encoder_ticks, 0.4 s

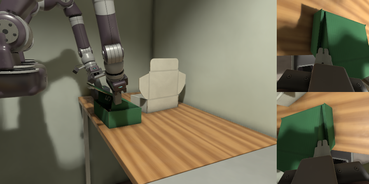R joints 6 24 31 114 93 27 -97, 408 -126 122, 23 43 -87, 5 -90 -43, 2. L joints 5 15 45 106 84 26 -85, 403 118 123, 21 -42 -88, -3 -90 42, 3. Torso joints 747. Base. Camera 124 -873 323, 45 87 -20, 89 -45 1
2120,2325,2404,3346,3103,2353,949,2,2099,2223,2558,3250,3009,2344,1082,3,747,0,0,2048

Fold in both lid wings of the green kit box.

2151,2322,2449,3322,3119,2351,855,18,2132,2246,2610,3199,3036,2351,1003,7,747,0,0,2048
